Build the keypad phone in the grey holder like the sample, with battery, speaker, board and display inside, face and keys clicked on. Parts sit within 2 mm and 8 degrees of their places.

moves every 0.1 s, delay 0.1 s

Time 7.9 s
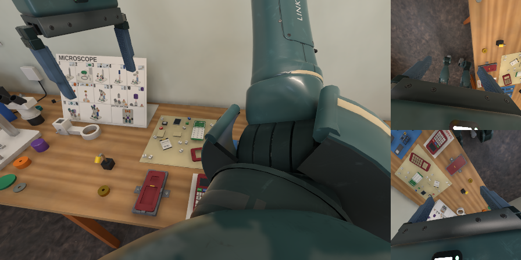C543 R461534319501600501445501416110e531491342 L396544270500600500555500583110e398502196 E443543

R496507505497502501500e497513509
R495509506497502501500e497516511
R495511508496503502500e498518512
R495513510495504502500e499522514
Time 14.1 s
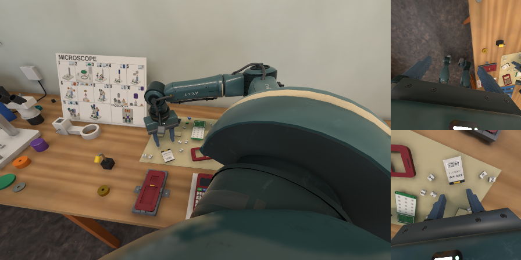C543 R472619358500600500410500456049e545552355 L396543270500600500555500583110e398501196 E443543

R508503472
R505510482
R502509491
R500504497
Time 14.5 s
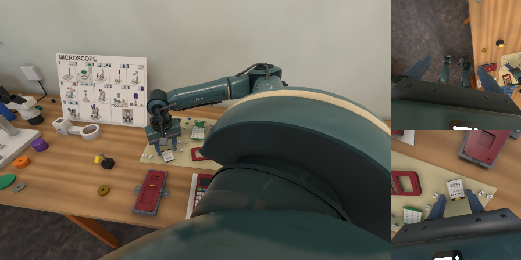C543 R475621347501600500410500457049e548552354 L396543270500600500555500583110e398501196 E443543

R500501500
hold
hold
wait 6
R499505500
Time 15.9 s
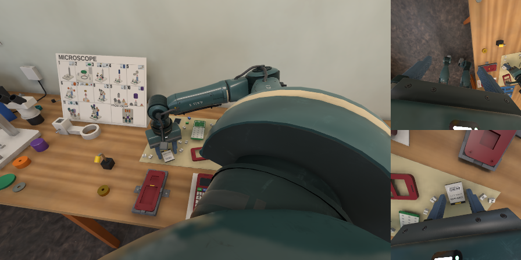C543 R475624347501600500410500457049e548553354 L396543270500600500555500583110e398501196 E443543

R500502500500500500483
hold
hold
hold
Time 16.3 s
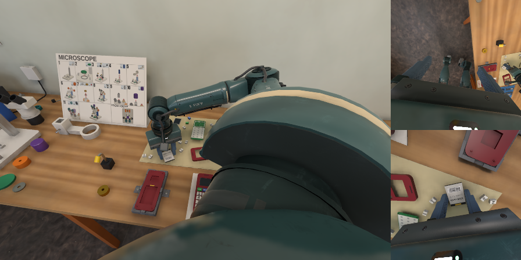C543 R475625347501600500410500457037e548553354 L396543270500600500555500583110e398501196 E443543

R500498500
R500489500
R499479497501502500494
R496476484501508500500
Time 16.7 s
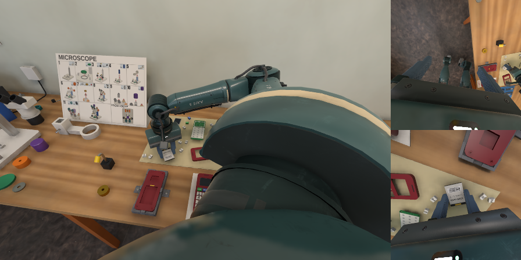C543 R475622347501600500410500457037e548553354 L396543270500600500555500583110e398501196 E443543

R493480469500516500500e490497503
R489489456500522500500
R488497449500525500500
R488501449500525500500
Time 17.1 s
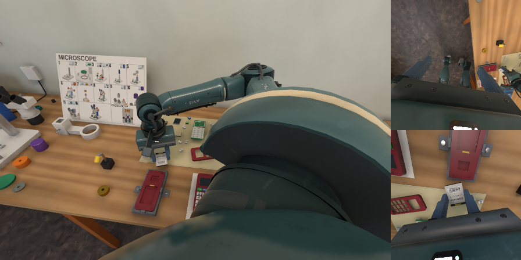C543 R471615330501600501401501485037e541554355 L396543270500600500555500583110e398501196 E443543

R489501455499522500500
R493506469499516500500
R496511481500510500500
R498509492500505501500
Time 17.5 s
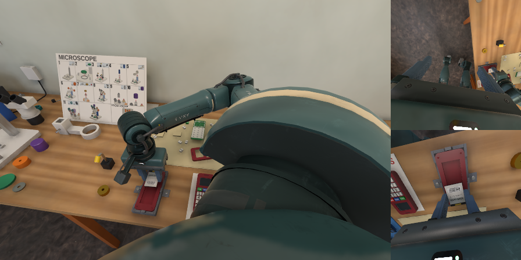C543 R468617317501600501400501508037e532559355 L396543270500600500555500583110e398501196 E443543

R499504497
hold
hold
R500500501
hold
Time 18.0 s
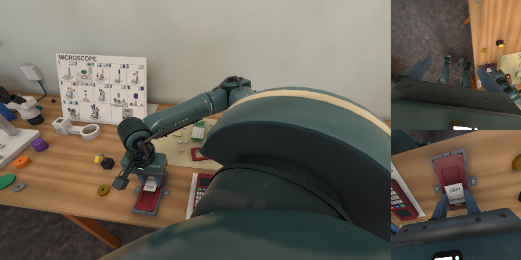C543 R467618315500600501401500511037e531561355 L396543270500600500555500583110e398501196 E443543

hold
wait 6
R498500487499500501500
R496500475499500502500
R496501477499500502500
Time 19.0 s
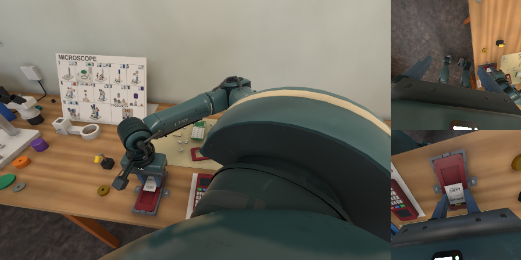C543 R467618312499600500401499511037e528562354 L396543270500600500555500583110e398501196 E443543

R497502486
R499503493
R500503497
R500503500
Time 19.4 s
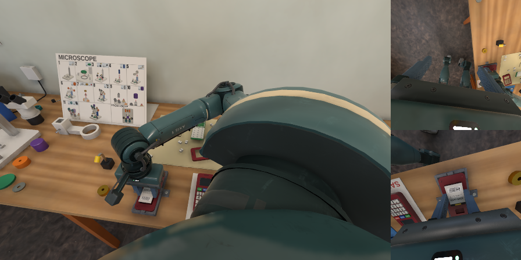C543 R466619306498600499401498511037e526564354 L396543270500600500555500583110e398501196 E443543

R500503501
R501502501
R502501502
R501502501501500498500
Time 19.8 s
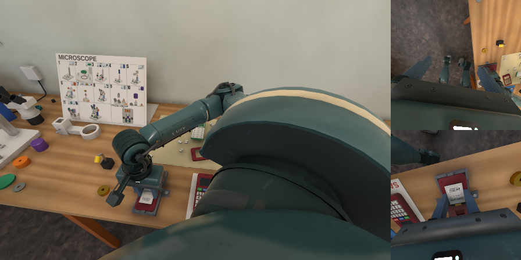C543 R466620307498600499401498511037e526564353 L396543270500600500555500583110e398501196 E443543

R500502500501500497500
R499501499501500498500
hold
hold
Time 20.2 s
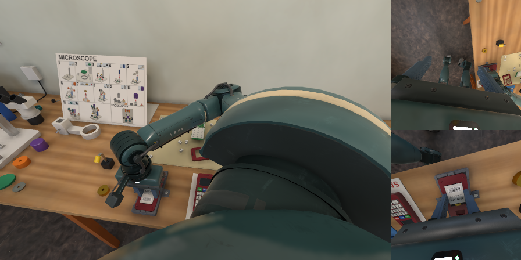C543 R466621307500600500401500511037e525565353 L396543270500600500555500583110e398501196 E443543

hold
R500501500500500500510
R500501500500500500506
hold
hold
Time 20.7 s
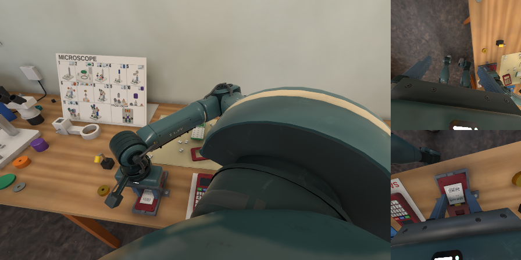C543 R466621307500600500401500511042e525565353 L396543270500600500555500583110e398501196 E443543

R501499500
R501496500
R500494501
hold
hold
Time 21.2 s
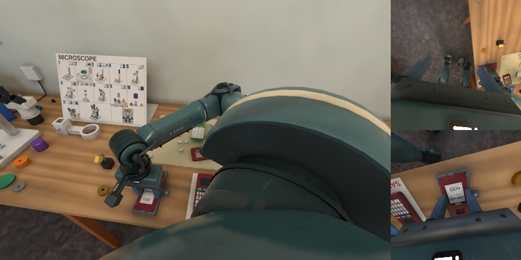C543 R466619307500600500401500511043e525564353 L396543270500600500555500583110e398501196 E443543

hold
R500500499500500500469
hold
R500500500
hold
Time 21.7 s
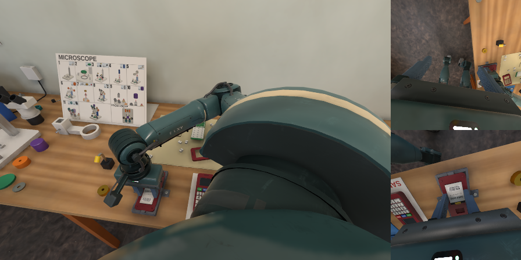C543 R466619307500600500401500511032e525564353 L396543270500600500555500583110e398501196 E443543

hold
hold
R500503500
R500507500
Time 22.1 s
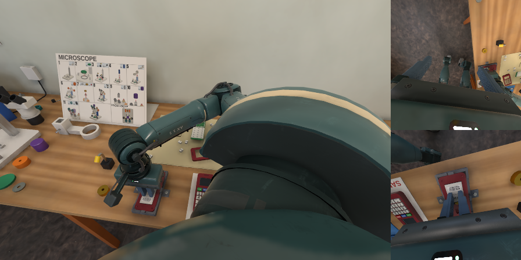C543 R466619307500600500401500511012e525564353 L396543270500600500555500583110e398501196 E443543

R500510500
R500512500
R501513500
hold
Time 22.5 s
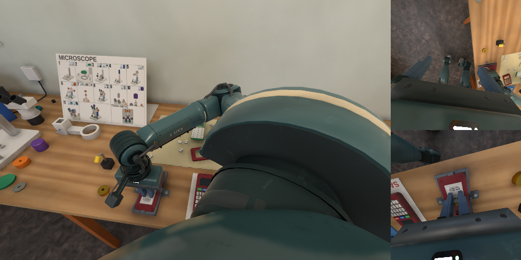C543 R466621307500600501401500511012e525565354 L396543270500600500555500583110e398501196 E443543

hold
hold
hold
R501501501
R501491505
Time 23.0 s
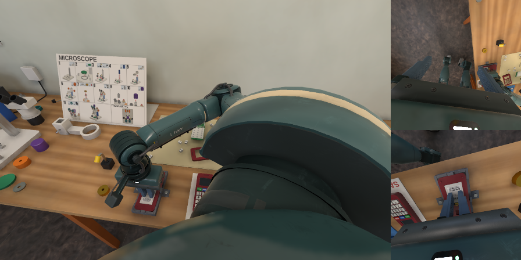C543 R466621307500600500401500511012e525565354 L396543270500600500555500583110e398501196 E443543

R500485522
R500485539500500500523
R500492552
R499497558
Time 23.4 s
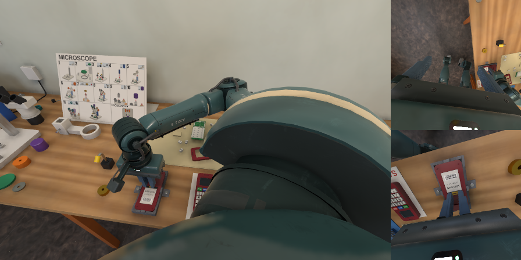C543 R466616316501600500401501511018e530560355 L396543270500600500555500583110e398501196 E443543

R499499559
R500500559
R500500559
R500499559500501500500
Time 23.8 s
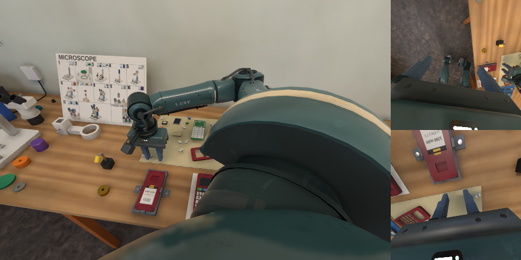C543 R466615343501600500401501511035e540554355 L396543270500600500555500583110e398501196 E443543

R499499559
R499500558
R499500558
R499500557
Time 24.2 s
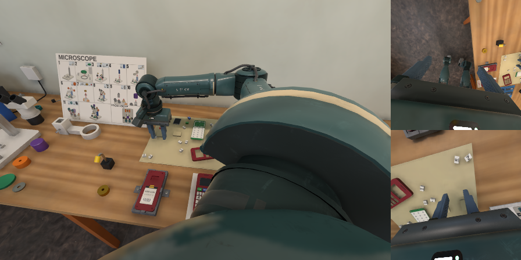C543 R465615366501600500401501512035e539553356 L396543270500600500555500583110e398501196 E443543

R499500555
R499502548
R500507534
R499512520
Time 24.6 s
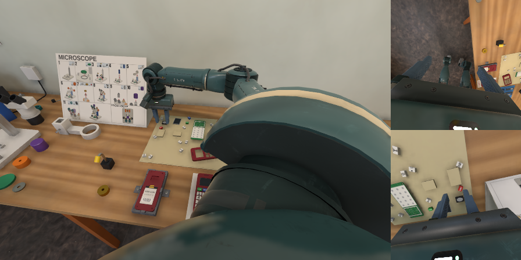C543 R465615389501600500401501512035e532554356 L396543270500600500555500583110e398501196 E443543

R499511508
hold
hold
R500500500
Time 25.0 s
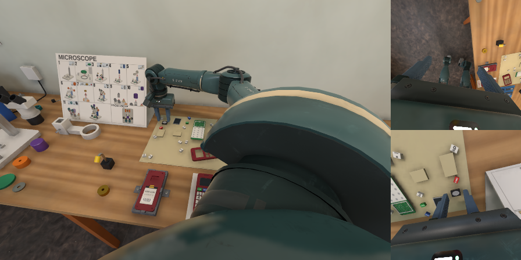C543 R465619394501600500401501512035e529555356 L396543270500600500555500583110e398501196 E443543

hold
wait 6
R500505500
R500509501500499500500
R501510501
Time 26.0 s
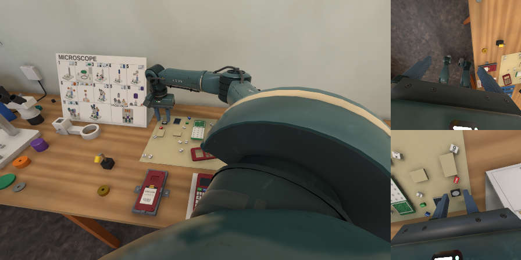C543 R465619394501600501401501512035e529556356 L396543270500600500555500583110e398501196 E443543

R501507501
R500504500
R499502500500500500483
hold
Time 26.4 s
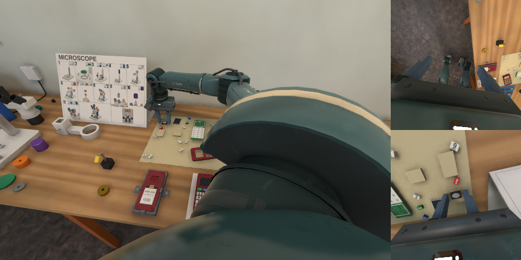C543 R465622395501600501401501511035e528557356 L396543270500600500555500583110e398501196 E443543

hold
hold
R500498499
R500488498
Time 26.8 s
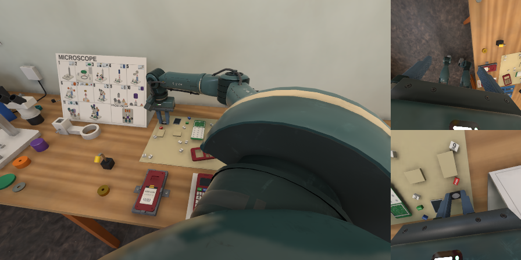C543 R465623395501600501401501511023e528557356 L396543270500600500555500583110e398501196 E443543

R501479495500500501494
R501480479
R501487462e520491501
R502494450
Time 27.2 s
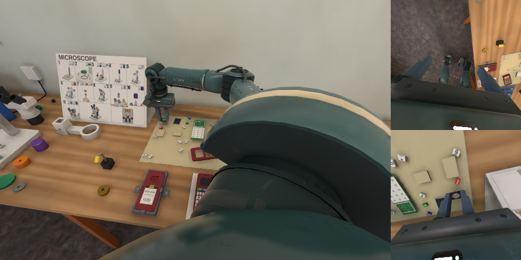C543 R465616391500600501401500511023e532554356 L396543270500600500555500583110e398501196 E443543

R502497444
R502500442
R502501442
R502501441
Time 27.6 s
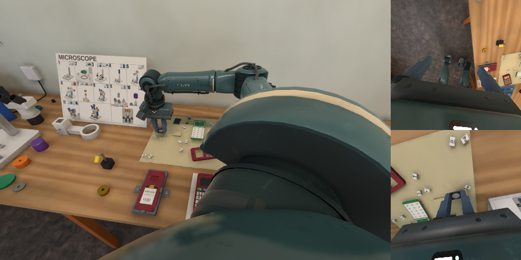C543 R466614368500600501401500511023e540552356 L396543270500600500555500583110e398501196 E443543

R502501441
R502501441
R501501442
R501500446
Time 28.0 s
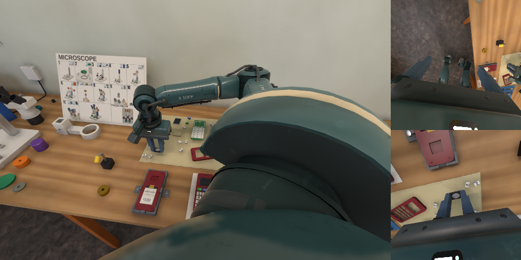C543 R467615343500600500401500511023e541554355 L396543270500600500555500583110e398501196 E443543

R501501452
R501506465
R501511479
R501509490
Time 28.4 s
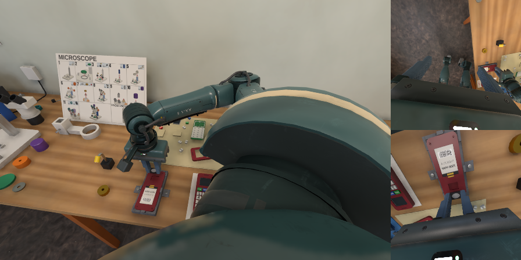C543 R468616323500600500401500511023e536558355 L396543270500600500555500583110e398501196 E443543

R500504497
hold
hold
hold
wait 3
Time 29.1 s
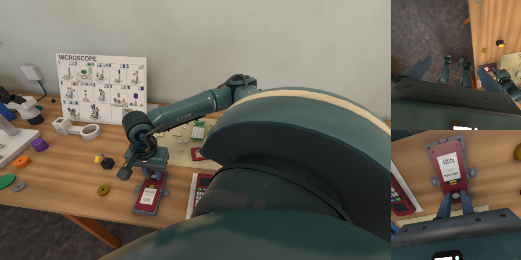C543 R468618320500600500401500511023e535559355 L396543270500600500555500583110e398501196 E443543

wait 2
R499503500498500502500
R499505499496500504500
R500505500
R500504500
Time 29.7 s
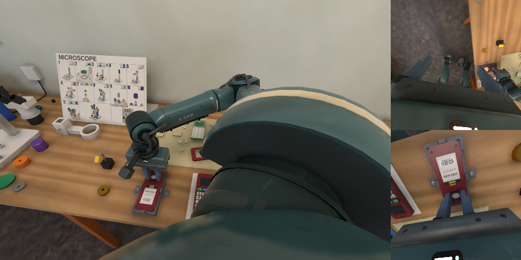C543 R468619320497600496401497511023e537559355 L396543270500600500555500583110e398501196 E443543

R501503501
R502502501
R501501500502500498500
R500501499504500496500
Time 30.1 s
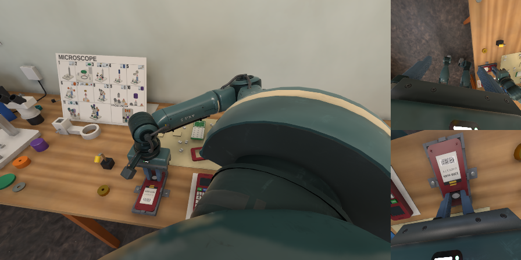C543 R468620321497600497401498511023e537559355 L396543270500600500555500583110e398501196 E443543

R499501499
hold
hold
R500500500500500500510
R500500500500500500506
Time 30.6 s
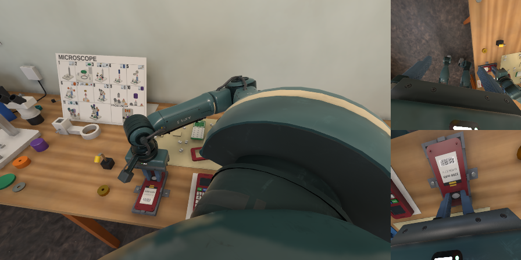C543 R468621320500600500401500511023e535560355 L396543270500600500555500583110e398501196 E443543

hold
hold
R501499501
R504491505
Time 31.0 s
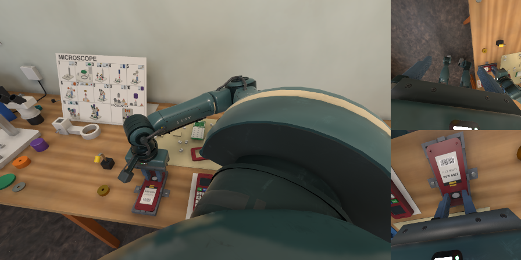C543 R468621320500600500401500511029e535560355 L396543270500600500555500583110e398501196 E443543

R508483513
R517487529
R525495544500500499536
R531499552
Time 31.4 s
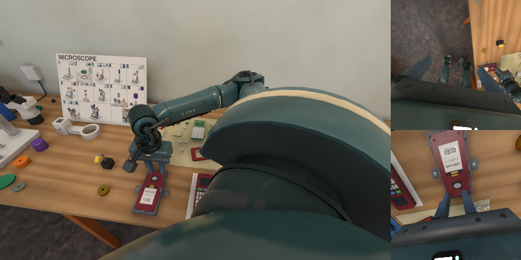C543 R471616327500600500401500511029e541556355 L396543270500600500555500583110e398501196 E443543

R533499554
R534500555
R533500555
R532499555
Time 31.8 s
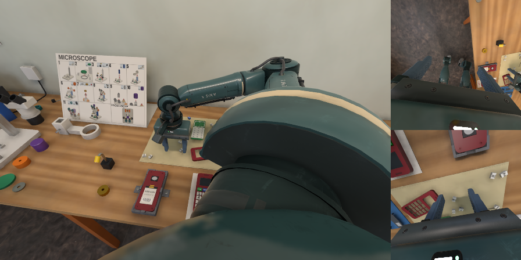C543 R485616349501600499401501511061e558546352 L396543270500600500555500583110e398501196 E443543

R533499555
R532499552
R529501548
R520507535
